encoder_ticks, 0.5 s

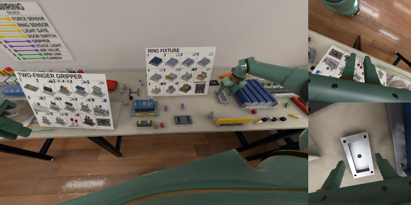R joints 76 67 -92 59 -111 82 -14, 457 -586 40, 0 -1 -100, -30 -95 1, 67. L joints 126 74 -99 137 152 -121 104, 306 294 294, 0 0 -100, 1 100 0, 19. Torso joints 371. Base. Camera 127 -19 550, 59 -15 -80, -25 -97 0
2910,2808,1006,2721,789,2981,1890,67,3478,2894,922,3603,3777,668,3235,19,371,0,0,2048

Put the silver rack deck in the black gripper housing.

2871,2781,1012,2680,813,2942,1887,67,3478,2894,922,3602,3777,668,3235,19,371,0,0,2048
